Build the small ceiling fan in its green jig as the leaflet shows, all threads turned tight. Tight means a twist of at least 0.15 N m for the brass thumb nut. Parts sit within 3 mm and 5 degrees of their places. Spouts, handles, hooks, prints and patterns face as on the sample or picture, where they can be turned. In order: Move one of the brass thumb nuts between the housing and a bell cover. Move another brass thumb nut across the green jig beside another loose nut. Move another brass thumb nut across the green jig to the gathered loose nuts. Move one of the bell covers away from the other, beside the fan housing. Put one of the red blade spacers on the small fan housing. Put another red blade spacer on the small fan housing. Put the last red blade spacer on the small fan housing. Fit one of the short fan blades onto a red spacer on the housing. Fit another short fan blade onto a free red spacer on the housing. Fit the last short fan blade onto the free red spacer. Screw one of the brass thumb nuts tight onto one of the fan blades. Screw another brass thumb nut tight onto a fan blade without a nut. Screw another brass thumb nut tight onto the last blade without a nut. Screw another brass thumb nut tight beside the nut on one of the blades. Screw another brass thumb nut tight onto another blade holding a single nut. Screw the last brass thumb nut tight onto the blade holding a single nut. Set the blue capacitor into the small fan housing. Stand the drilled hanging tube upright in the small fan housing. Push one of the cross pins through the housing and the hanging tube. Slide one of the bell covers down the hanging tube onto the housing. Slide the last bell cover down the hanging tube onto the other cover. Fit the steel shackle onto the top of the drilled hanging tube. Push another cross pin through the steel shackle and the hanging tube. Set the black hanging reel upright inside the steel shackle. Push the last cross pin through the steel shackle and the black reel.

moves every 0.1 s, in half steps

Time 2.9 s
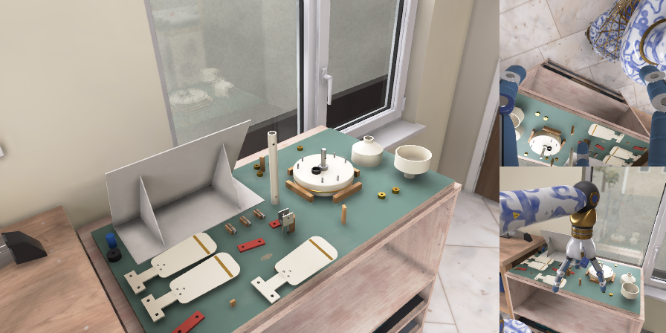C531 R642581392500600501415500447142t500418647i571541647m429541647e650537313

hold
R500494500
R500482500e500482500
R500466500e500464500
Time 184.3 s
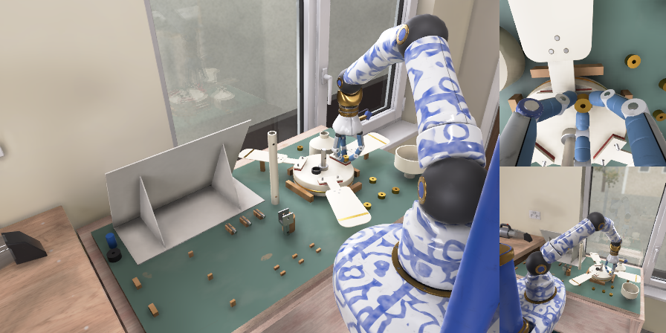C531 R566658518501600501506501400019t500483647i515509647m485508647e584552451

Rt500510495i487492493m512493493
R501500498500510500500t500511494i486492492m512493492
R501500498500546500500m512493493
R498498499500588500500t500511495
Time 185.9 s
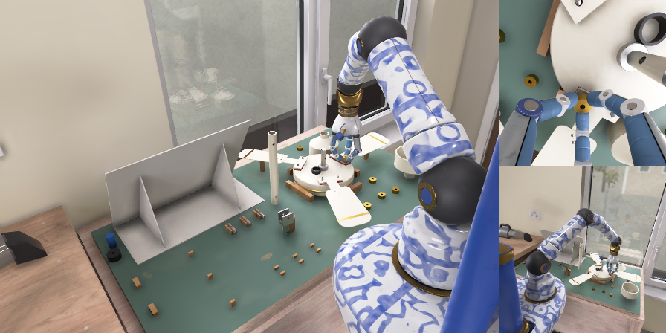C531 R566658517501600500454500589015t500484646i514507645m486508646e563551449

R500498500503612499500e463508496
R500498500500612500500
R499498502500612500500
R500498500501612498500
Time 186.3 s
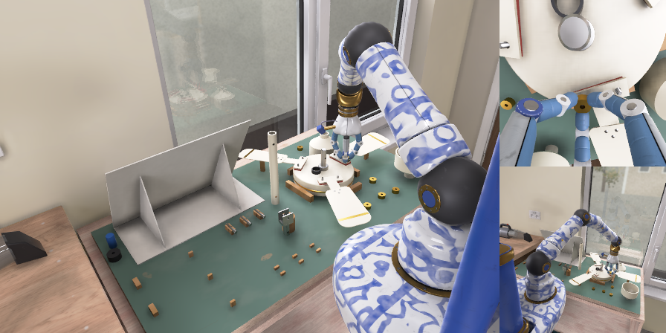C531 R566658517501600500534500594015t500485646i513507646m486508646e556554448

R500498500501612498500
R500498500503612499500
R500498500503612499500
R500498500500612500500
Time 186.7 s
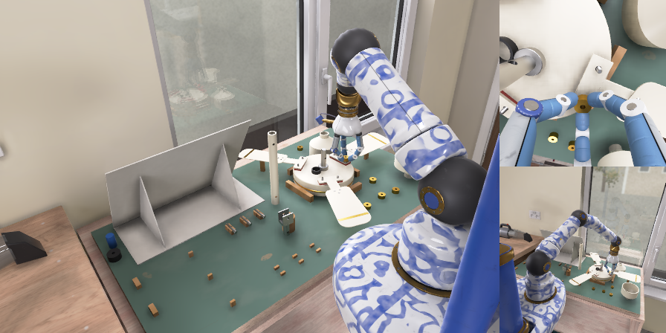C531 R566658518501600501592499539015t500485646i513508646m486508646e550556448

R502498501500612500500
R501498498501612498500
R501498498501612498500e466518493
R501498498500612500500
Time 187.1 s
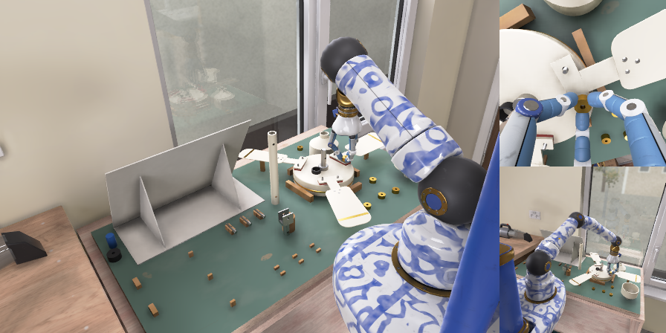C531 R566658518501600500591499458015t500485646i513508646m486508646e544560447

R501498498502612501500
R501498498501610498500t500511495i486494492m514491492
R501498498501612498500t500504499i495498498m505497498
R501498498500606500500t500499500i500501500m499500500
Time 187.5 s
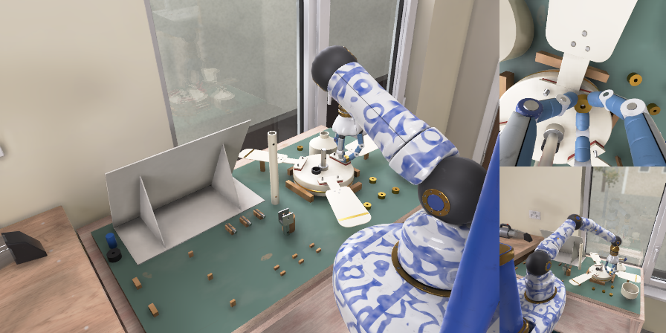C531 R566658517501600501531500405017t500484646i514508646m486508646e539564447

R501498498500566500500i501501500m499501500
R500498500500524500500t500499499i501501500m498501500
Rt500498499i501502499m498501499
Ri501502499
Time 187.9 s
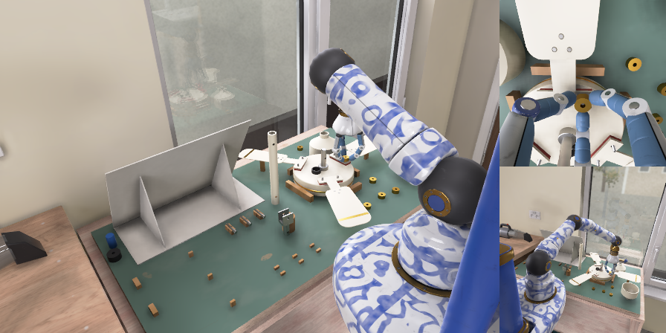C531 R566658517501600500512500401021t500482646i516509646m483510646e538565447

R500500500500492500500m499500500
R500500500500454500500
R500500500500412500500i501500501e511488500
R501500498500392500500t500499501i502500501m499501501
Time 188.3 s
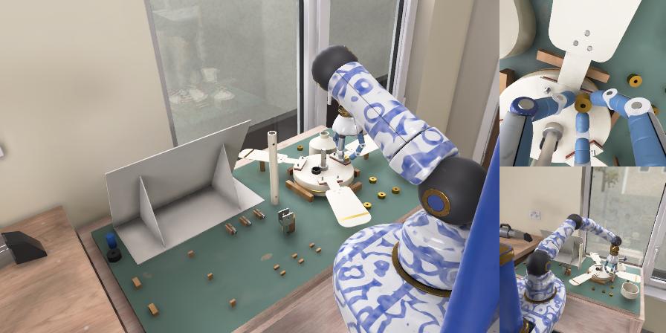C531 R566658517501600501543500410023t500481645i517510646m483510646e539563447

R501500498498388499500t500498501
R500498500498388499500i501501500
R500498500499386502500
R500500500499386502500
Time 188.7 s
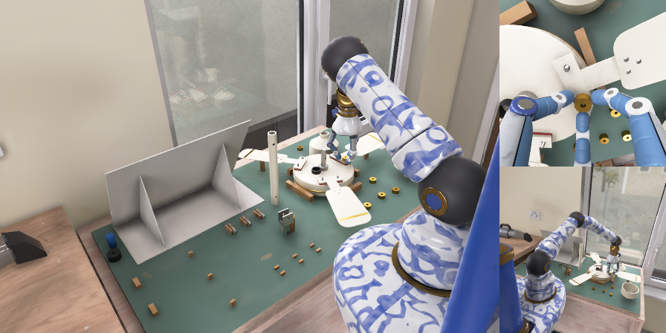C531 R566658517501600500598499481026t500479646i518511646m482510647e544559447

R502498501500388500500
R500498500500388500500e521486502
R500500500499390502500
R500500500497388501500
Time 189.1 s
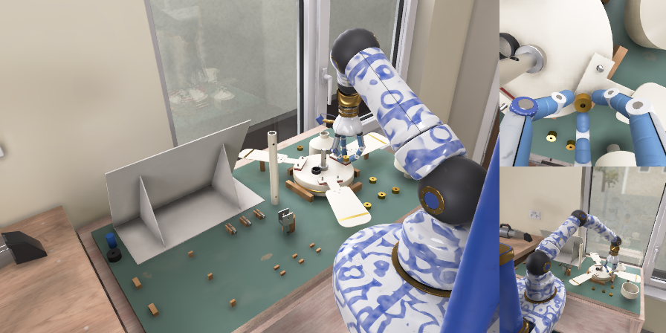C531 R566658517501600501581499559026t500479646i518511646m482510647e549556448

R500498500498388499500
R500500500500388500500
R500500500499388502500
R500498500499388502500
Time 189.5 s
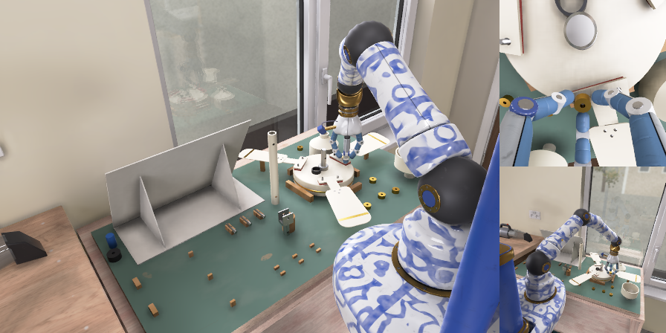C531 R566658518501600501510499599026t500479646i518511646m482510647e556553448

R500500500497388501500
R500500500498388499500
R500500500500388500500
R501498498499388502500
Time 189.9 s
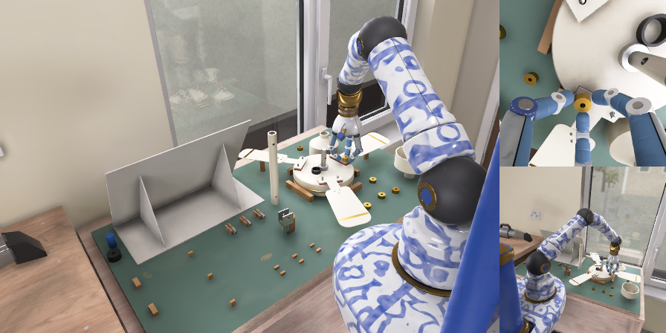C531 R566658518501600501442500582026t500479646i518511646m482510647e563551449

R501500498497386501500
R500500500500388500500e525498503
R500500500499390502500
R500498500499388502500
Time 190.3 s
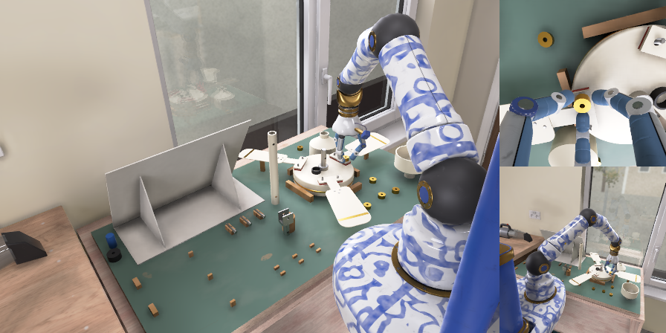C531 R566658517501600500401501513026t500479646i518511646m482511647e569551449

R502500501500388500500
R500500500500390500500
R498500499498390499500
R500498500500388500500
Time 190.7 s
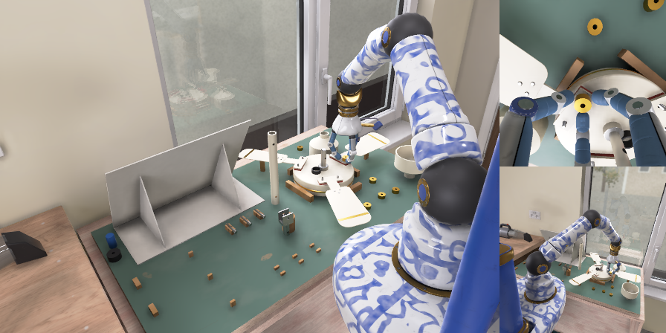C531 R566658518501600500431501428026t500479646i518511646m482511647e576551450

R500500500499388502500t500502500i498499500m503498500
R501500498499388502500t500504500i496498500m504497500
R500500500499396502500t500505500m505497500
R500500500500434500500t500505500i496497500m504498500
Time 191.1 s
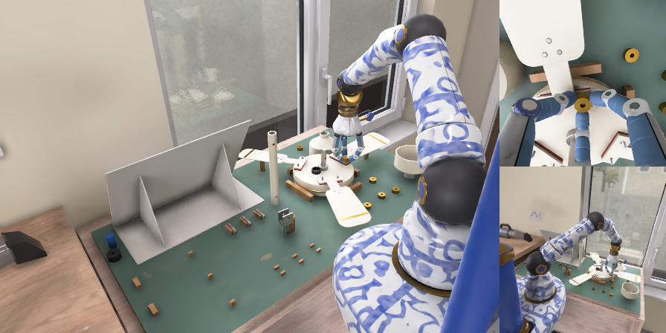C531 R566658517501600500500500400019t500483647i515510647m485508647e583552451

R500500500500476500500t500502500i498499500m502500499
Rt500505497i493495496m509495495
Rt500510494i486491491m516491490
R500500500500508500500t500510495i488492492m514492492
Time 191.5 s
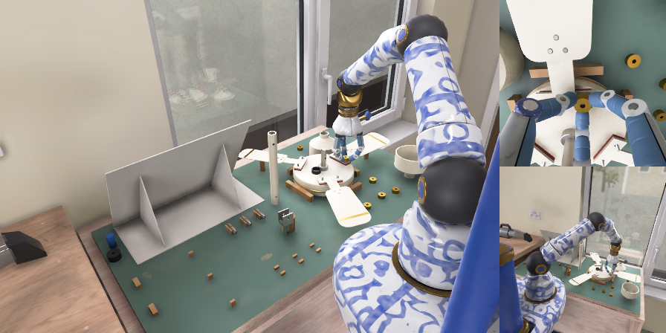C531 R566658517501600500505500400017t500484646i514509646m486508646e584553451

R500498500500546500500i488492493m514493492
R500498500501588498500
R500498500501608498500t500511495i487492493m514491492e463490496
R500498500500612500500t500512494i485491492m515489491
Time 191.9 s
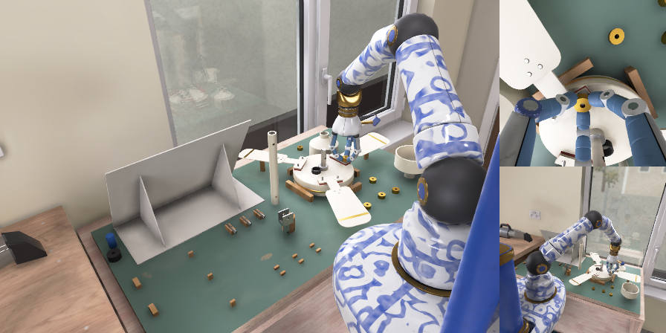C531 R566658517501600500445501417016t500484646i514508646m487508646e579551450

R500498500500612500500t500514493i483490490m517488489
R500498500501612498500i481490489m517488489
R500498500501614498500
R500498500501612498500
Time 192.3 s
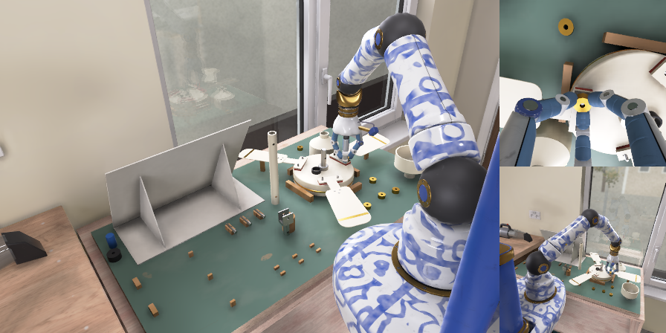C531 R566658518501600500403501474015t500484646i514508646m487508646e572551450

R500498500500612500500
R500498500500612500500
R500498500501612498500
R500498500501614498500
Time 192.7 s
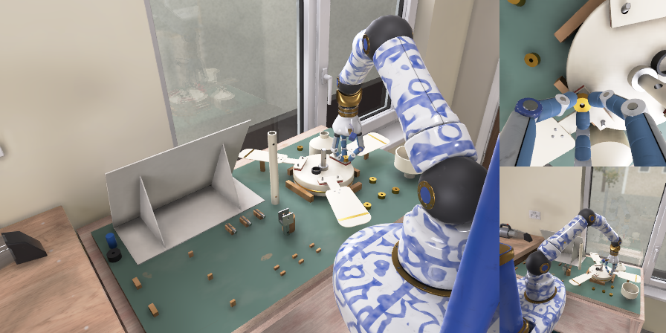C531 R566658518501600500422501563015t500484646i513508645m487508646e566551450

R500498500503612499500e464504494
R500498500502612501500
R500498500500610500500t500515492i483491489m517487489
R500498500500612500500
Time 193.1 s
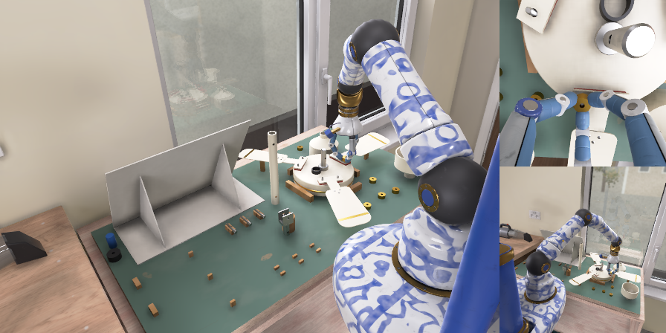C531 R566658518501600500493500600015t500484646i513508645m487507646e559553449

R500498500501612498500
R500498500501612498500
R500498500501612498500
R500498500503612499500
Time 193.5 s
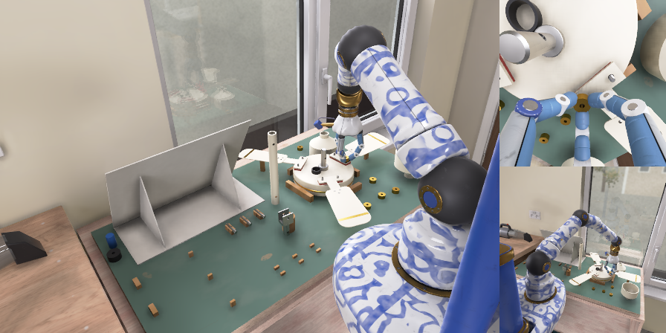C531 R566658518501600500561499579015t500484646i513508645m486507646e553555448

R500498500503612499500
R501498498502614501500e467516496
R500498500500612500500i484489490
R500498500501610498500
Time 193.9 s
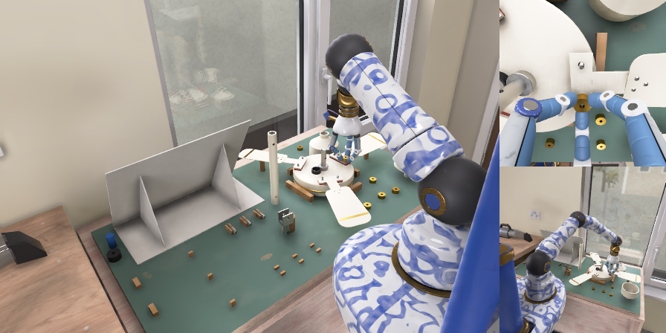C531 R566658517501600500600499498015t500484646i513508645m486507646e546558448

R500498500501612498500
R500498500503612499500
R500498500503612499500
R500498500501612498500t500511495i488492493m514490492
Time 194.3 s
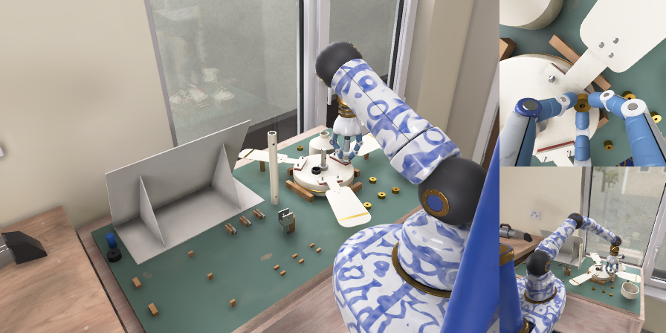C531 R566658517501600501574500433015t500484646i513508645m486507646e541562447

R500498500500612500500t500504499i496497498m505496498
R500498500502606501500t500499500i500501500m499500500
R500498500500568500500t500499500i501500500m499500500
R500498500501524498500t500498499i501501499m498500499
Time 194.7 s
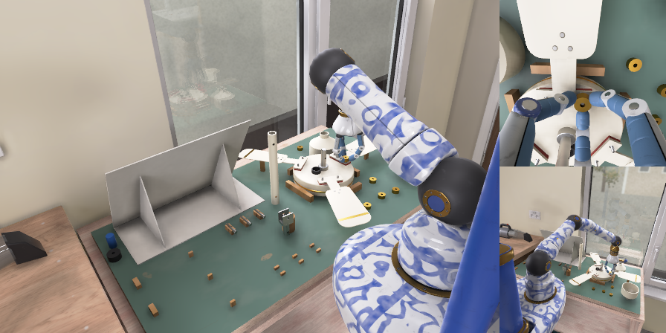C531 R566658517500600500514500401019t500482646i515509646m485509647e538565447

Rt500498499i501501499m498500499e492506499
R500500500500500500500i501501499
Rt500499500
hold
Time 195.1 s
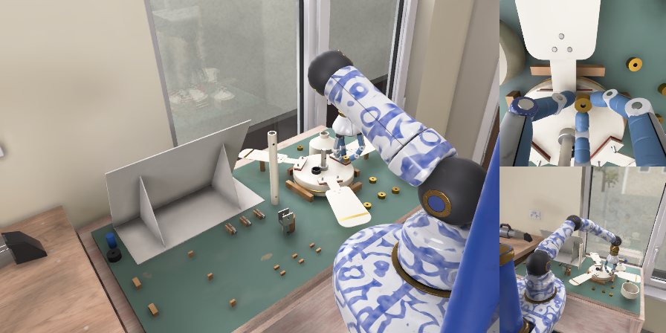C531 R566658517501600501512501401022t500481645i516510645m483509646e537566447

R501500498500492500500
R501500498500454500500
R502500501500412500500t500499501i501500501m498501501
R502498501498390499500i502500501m498502501
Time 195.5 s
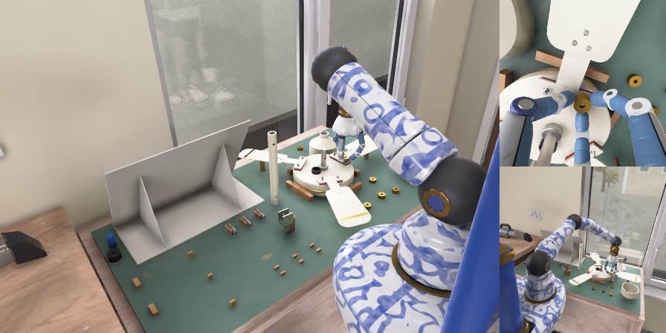C531 R566658517501600501552500415024t500480646i517510646m483509646e539564447

R500498500498386499500
R500500500499388502500t500499500
R500498500499388502500e521482502
R500498500499388502500
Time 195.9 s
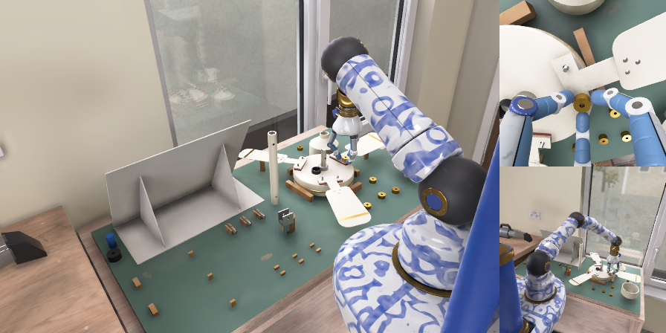C531 R566658517501600500598499482026t500479646i518510646m481510647e544560447

R500500500500388500500
R500500500500390500500
R500498500498388499500
R500500500497388501500
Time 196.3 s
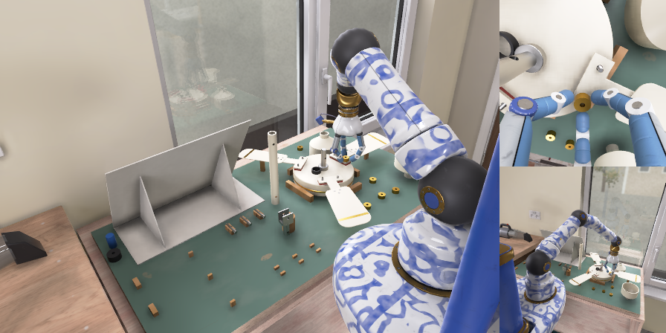C531 R566658517501600500580499559026t500479646i518510646m481511647e550556448

R500500500499388502500
R500498500499386502500
R501498498500386500500
R500500500500388500500
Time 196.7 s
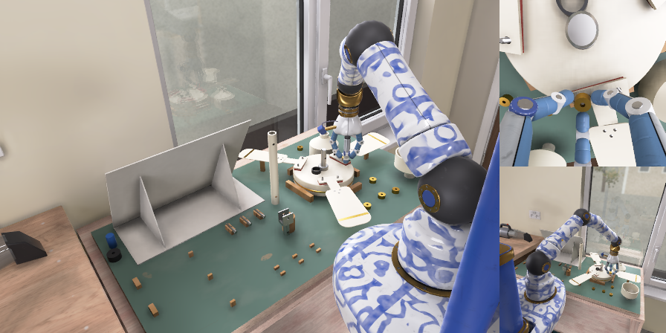C531 R566658517501600501510499599026t500479646i518510646m481511647e556553448

R500500500497388501500e525496503
R500498500497388501500
R500500500500388500500
R500500500500388500500
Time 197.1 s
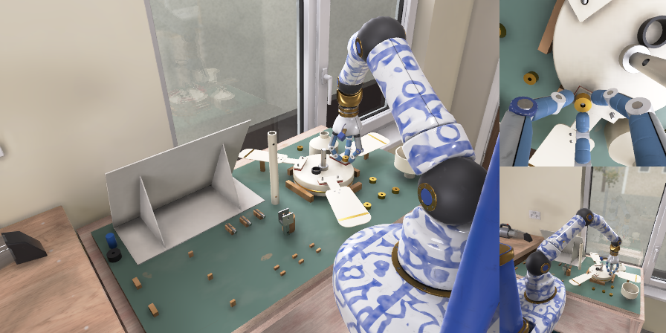C531 R566658517501600501441500581026t500479646i518510646m481511647e562551449

R500500500498388499500
R500500500497390501500
R501500498499390502500
R501498498499388502500
